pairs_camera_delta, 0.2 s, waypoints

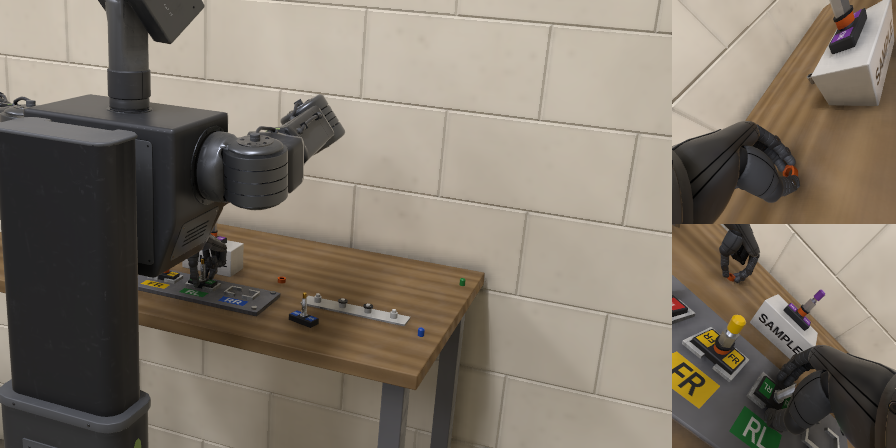R -275 110 1777, -5 95 31, 37 -27 89, 36, tips 13 15 104, 20 63 105, 6 63 105, -8 34 55, -18 33 49. L -413 47 1995, -5 95 32, -78 16 -61, 11, tips 13 -26 104, 20 -49 105, 5 -50 105, -8 -34 54, -18 -33 49. Base. Camera 1567, 5 -95 -31

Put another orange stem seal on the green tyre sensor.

R: position x=+0 y=-1 z=-1 rotation rx=-0.1 ry=-0.1 rz=+0.0 grip=-1 thumb thumb_x=+0 thumb_y=-1 thumb_z=+0 index index_x=+0 index_y=-1 index_z=+0 middle middle_x=+0 middle_y=+0 middle_z=+0 ring ring_x=+0 ring_y=+0 ring_z=-1 little little_x=+0 little_y=+0 little_z=+0 | L: position x=+1 y=-11 z=-4 grip=-11 thumb thumb_x=+0 thumb_y=-6 thumb_z=-2 index index_x=-1 index_y=+4 index_z=-1 middle middle_x=+0 middle_y=+2 middle_z=-1 ring ring_x=+0 ring_y=+0 ring_z=-2 little little_x=+1 little_y=+0 little_z=-2 | base forward=+0 left=+0 turn_left=+0.0
